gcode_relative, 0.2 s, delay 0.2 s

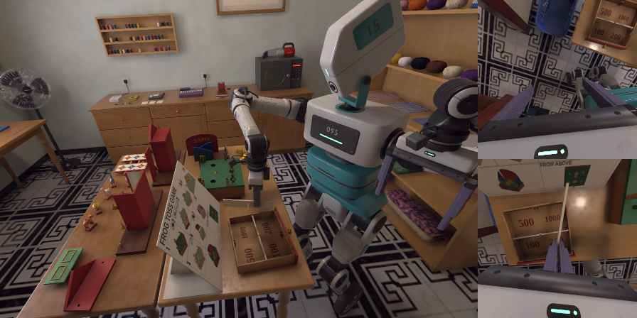R 451 -57 151, -1 0 -100, -63 -77 1, 4. L 291 339 359, 0 0 -100, 0 -100 0, 128. Base. Camera 835 468 759, -43 -73 -53, -84 54 -5

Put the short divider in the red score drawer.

T1 G91 G1 X-0.6 Y17.6 Z-25.4 A0.1 B0.0 C4.5 S0.0
